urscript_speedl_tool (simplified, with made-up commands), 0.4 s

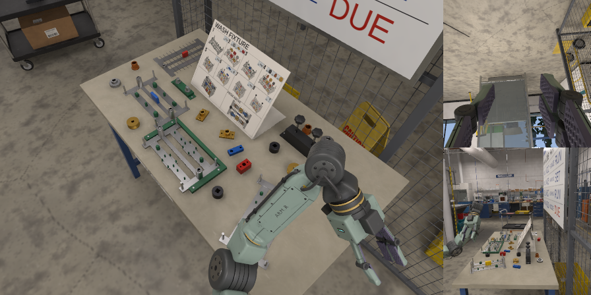R 319 624 160, 52 62 -59, 79 -8 61, 52. Base. Camera 958, 0 81 58, 100 0 0

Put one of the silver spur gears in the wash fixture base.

speedl(in_tool([0.200, -0.018, -0.015, -0.21, 0.93, -0.46]), a=5)
rq_move(145)
set_base([0.000, 0.000, 0.000])
